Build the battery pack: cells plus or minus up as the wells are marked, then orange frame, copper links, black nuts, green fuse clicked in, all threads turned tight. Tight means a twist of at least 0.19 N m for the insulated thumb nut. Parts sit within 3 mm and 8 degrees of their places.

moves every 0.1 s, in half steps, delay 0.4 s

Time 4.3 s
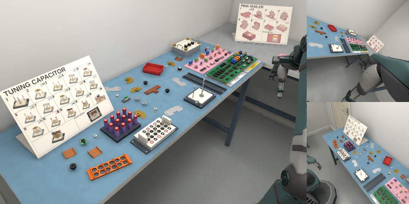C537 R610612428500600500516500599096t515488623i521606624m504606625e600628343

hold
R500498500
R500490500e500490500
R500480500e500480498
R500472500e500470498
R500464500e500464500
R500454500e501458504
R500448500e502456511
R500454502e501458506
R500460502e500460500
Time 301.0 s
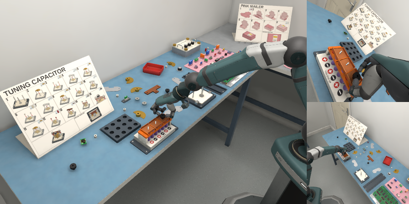C537 R516677458500600500406500533014t517527606i518569608m507544577e616579427

Rt506511498i495490497
Rt508512497i494489496
Rt508508498i495492496
Rt509507497
Ri494492495
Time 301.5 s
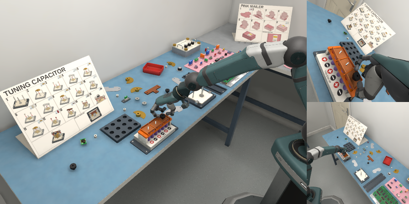C537 R516677458500600500406500533007t504531606i530562608m507544577e616579427

Rt510506496i493492495
Rt511507496i493493495
Rt513507496i494492495
Rt514507495i495491494
Ri495491494
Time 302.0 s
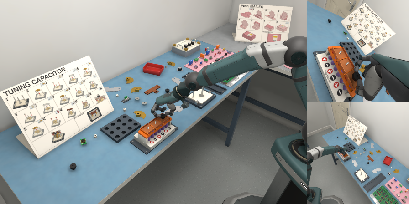C537 R516677458500600500406500533003t506534607i529561608m507544577e616579427

Rt513508495
Rt509505496i498492495
Rt508500498i500499499
Rt506496499i500505500
Rt506496499
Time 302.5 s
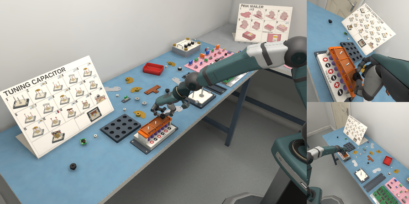C537 R516677458500600500405500533007t509532607i521565609m507544577e616579426

R498502500
R500500502
hold
hold
Rt500499500m500500499
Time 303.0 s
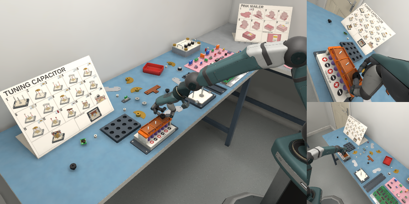C537 R516677458500600500406500533013t517528606i518568607m507544577e616579427

Rt499498500i499500500m500499497
hold
R500496500t499495500i499503500
R500486500
R501474504
R503462517500504500500
R505460536500508500500
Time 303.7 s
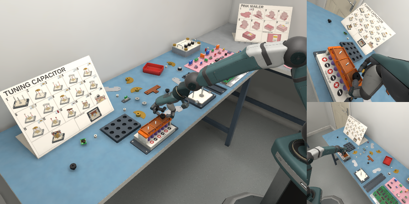C537 R516677458500600500406500533016t517525606i517569607m507544574e616579427

R506470559500510500500
R508482579500514500500
R510492596500518500500
R513498603500518500500
R512500605500518500500
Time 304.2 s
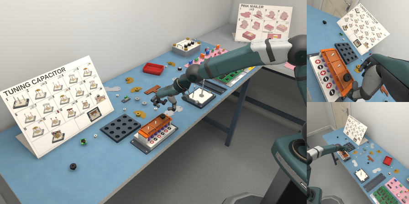C537 R516669464500600500407500537022t517521606i517572608m507543574e618578427

R512500607500516500500
R513500609502516500500
R514500607502516500500
R514500605500516500500
R514500607500516500500
